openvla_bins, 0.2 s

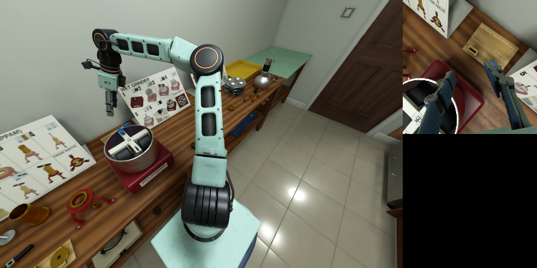R -417 -123 626, -39 67 63, -20 -73 65, 58. Base. Camera 673, 0 -66 -75

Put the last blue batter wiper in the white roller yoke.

120 120 141 128 147 151 107 128 128 128
